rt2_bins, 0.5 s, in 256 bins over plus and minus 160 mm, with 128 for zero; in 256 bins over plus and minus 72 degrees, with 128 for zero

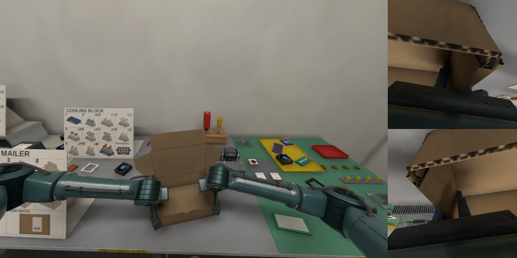R 483 -65 38, 48 3 -88, -20 98 -8, 19. L 436 165 23, 43 16 -89, -20 98 8, 17. Base. Camera 118 0 545, 86 1 -50, 1 -100 0

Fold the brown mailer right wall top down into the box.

0 128 127 115 128 128 128 229 128 128 128 128 128 128 215 128 128 128
